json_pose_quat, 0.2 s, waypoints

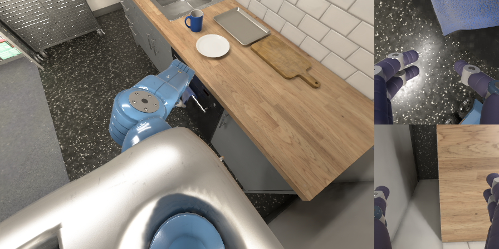R 660 -225 1114, 0 0 -100, 0 100 0, 126, tips 0 -75 146, 12 74 147, -12 74 147. L 361 595 592, 27 27 -92, 58 -81 -7, 47, tips 0 33 146, 12 -32 146, -12 -32 146. Camera 112 51 1553, 20 35 -91, 85 -53 -2
{"right": {"position": [0.660, -0.225, 1.114], "rotation": [0.001, 0.000, -1.000, 0.000], "gripper": 0.126, "thumb": [0.000, -0.075, 0.146], "index": [0.012, 0.074, 0.147], "middle": [-0.012, 0.074, 0.147]}, "left": {"position": [0.361, 0.595, 0.592], "rotation": [0.091, -0.936, -0.292, -0.174], "gripper": 0.047, "thumb": [0.000, 0.033, 0.146], "index": [0.012, -0.032, 0.146], "middle": [-0.012, -0.032, 0.146]}}

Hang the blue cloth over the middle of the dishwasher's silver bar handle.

{"right": {"position": [0.659, -0.225, 1.114], "rotation": [0.000, 0.000, -1.000, 0.000]}, "left": {"position": [0.311, 0.594, 0.634], "rotation": [0.092, -0.937, -0.293, -0.169], "gripper": 0.048, "thumb": [0.000, 0.032, 0.146]}}
